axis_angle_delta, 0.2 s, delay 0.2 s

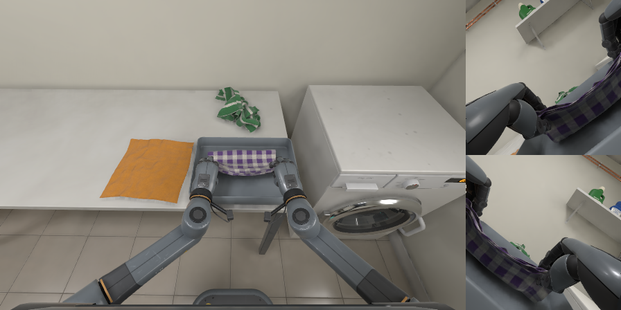R 527 -145 877, 71 8 -70, 69 9 72, 2, tips 15 37 124, 24 55 125, 6 56 126, -13 52 121. L 531 65 876, 72 -4 -69, -69 7 -72, 1, tips 16 -37 124, 24 -55 126, 6 -54 125, -13 -52 121. Base. Head 0 52. Camera 126 0 1464, 62 0 -78, 0 -100 0

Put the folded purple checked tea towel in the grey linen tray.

right position: 0.3 0.2 0.4; rotation: -0.21 0.97 -0.14 2.4; gripper: 1.2; thumb: 0.3 -0.3 0.0; index: 0.0 0.4 -0.1; middle: 0.0 0.3 -0.1; ring: 0.0 0.7 0.0
left position: 0.3 -0.1 0.4; rotation: -0.01 1.00 0.00 2.5; gripper: 1.3; thumb: 0.1 0.3 0.0; index: 0.0 -0.5 -0.1; middle: 0.0 -0.6 0.1; ring: -0.1 -0.8 0.1
base: 0.0 0.0 0.0
head: -0.1 0.0
